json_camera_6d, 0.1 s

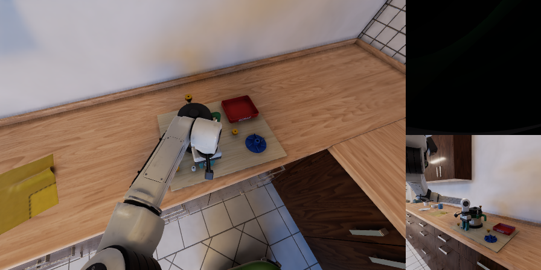R 13 113 605, 0 52 85, 97 -21 13, 32. Base. Head -14 59. Camera 601, 0 -52 -86
{"arm": {"position": [0.013, 0.113, 0.605], "rotation": [-0.248, -0.827, 0.505, 0.969, -0.214, 0.126], "gripper": 0.032}, "base": [0.000, 0.000, 0.000], "head": [-0.250, 1.026]}

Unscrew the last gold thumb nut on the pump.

{"arm": {"position": [0.013, 0.112, 0.605], "rotation": [-0.249, -0.827, 0.504, 0.968, -0.215, 0.126], "gripper": 0.042}, "base": [0.000, 0.000, 0.000], "head": [-0.248, 1.025]}
